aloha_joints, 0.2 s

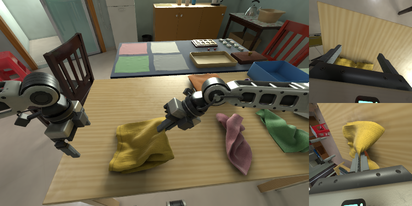R joints 74 54 -91 123 -88 47 62, 353 -57 863, 1 64 -77, 0 -77 -64, 4. L joints 77 59 -86 124 80 -88 -26, 356 218 851, 0 0 -100, 100 -1 0, 109. Torso joints 360. Base. Head -6 46. Camera 120 -8 1235, 69 -7 -72, -10 -99 0
[1.336, 1.038, -1.501, 2.163, 1.398, -1.530, -0.459, 0.99, 1.298, 0.940, -1.590, 2.141, -1.543, 0.818, 1.090, 0.04, 0.360, 0.000, 0.000, 0.000, -0.101, 0.798]

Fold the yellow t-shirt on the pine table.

[1.336, 1.038, -1.501, 2.163, 1.398, -1.530, -0.458, 0.99, 1.370, 0.926, -1.561, 2.151, -1.503, 0.917, 1.122, 0.00, 0.360, 0.000, 0.000, 0.000, -0.102, 0.798]
